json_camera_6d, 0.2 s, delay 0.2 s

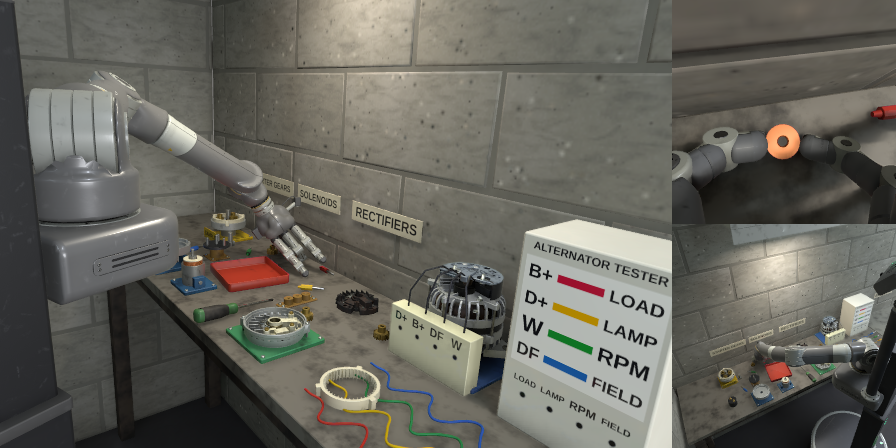R -108 97 1411, 49 77 40, 43 18 -88, 26, tips 0 -26 158, 30 121 160, 0 23 160, -30 125 156. Base. Camera 472, 5 -96 -26
{"arm": {"position": [-0.108, 0.097, 1.411], "rotation": [0.756, -0.607, 0.246, 0.433, 0.181, -0.883], "gripper": 0.026, "thumb": [0.000, -0.026, 0.158], "index": [0.030, 0.121, 0.160], "middle": [0.000, 0.023, 0.160], "ring": [-0.030, 0.125, 0.156]}, "base": [0.000, 0.000, 0.000]}

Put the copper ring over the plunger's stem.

{"arm": {"position": [-0.108, 0.097, 1.411], "rotation": [0.755, -0.607, 0.246, 0.433, 0.182, -0.883], "gripper": 0.009, "thumb": [0.000, -0.022, 0.156], "index": [0.030, 0.118, 0.162], "middle": [0.000, 0.014, 0.157], "ring": [-0.030, 0.119, 0.162]}, "base": [0.000, 0.000, 0.000]}
